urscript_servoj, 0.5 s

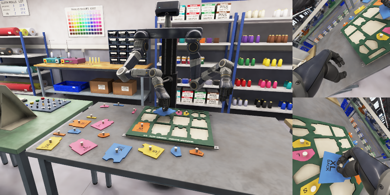R joints 14 51 -77 84 31 -63 26, 507 63 76, 2 -3 -100, 78 63 0, 4, tips 16 36 124, 24 54 125, 7 57 126, -10 41 59, -21 40 53. L joints 90 13 -37 115 36 -97 -38, 343 420 118, 0 0 -100, -100 0 0, 21, tips 15 -28 125, 23 -65 125, 6 -65 125, -10 -41 66, -21 -39 60. Torso joints 666. Base. Camera 1535 224 513, -91 -25 -33, -26 97 -1
servoj([0.2483, 0.8817, -1.3475, 1.4576, 0.5480, -1.0939, 0.4603]) # right
rq_move(244) # right
set_thumb([0.016, 0.036, 0.124]) # right
set_index([0.024, 0.054, 0.125]) # right
set_middle([0.007, 0.057, 0.126]) # right
set_ring([-0.010, 0.041, 0.059]) # right
set_little([-0.021, 0.040, 0.053]) # right
servoj([1.5675, 0.2187, -0.6426, 2.0053, 0.6278, -1.6942, -0.6704]) # left
rq_move(198) # left
set_thumb([0.015, -0.028, 0.125]) # left
set_index([0.023, -0.065, 0.125]) # left
set_middle([0.006, -0.065, 0.125]) # left
set_ring([-0.010, -0.041, 0.066]) # left
set_little([-0.021, -0.039, 0.060]) # left
set_torso([0.666])
set_base([0.000, 0.000, 0.0000])

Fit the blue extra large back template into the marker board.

servoj([-0.0638, 1.0371, -1.2763, 1.0541, 0.9165, -0.8784, 0.0153]) # right
rq_move(255) # right
set_thumb([0.015, 0.043, 0.122]) # right
set_index([0.023, 0.052, 0.124]) # right
set_middle([0.006, 0.052, 0.123]) # right
servoj([1.5688, 0.2169, -0.6422, 2.0062, 0.6282, -1.6947, -0.6717]) # left
rq_move(199) # left
set_thumb([0.015, -0.029, 0.124]) # left
set_index([0.023, -0.064, 0.125]) # left
set_middle([0.006, -0.064, 0.125]) # left
set_little([-0.021, -0.039, 0.059]) # left
set_base([0.000, 0.000, -0.0001])
